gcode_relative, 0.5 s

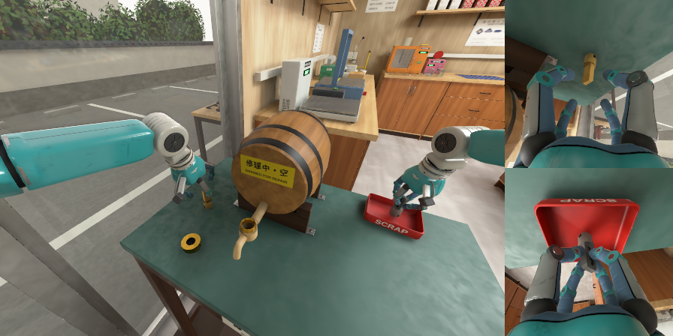R 575 -416 69, 22 1 -98, 94 25 21, 15, tips 0 -17 122, 9 0 124, 0 12 122, -9 0 123. L 581 167 103, 38 -8 -92, -67 66 -34, 57, tips 0 35 122, 35 0 123, 0 -36 123, -36 0 123. Base. Head 2 34. Camera 163 2 450, 83 3 -56, 3 -100 0

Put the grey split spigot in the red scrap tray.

T1 G91 G1 X-0.3 Y0.6 Z-12.3 A0.0 B0.0 C0.0 S0.5
T1 M100 (middle) -1.0 0.0 0.4
T2 G91 G1 X0.0 Y0.0 Z0.0 A0.0 B0.0 C0.0 S57.2
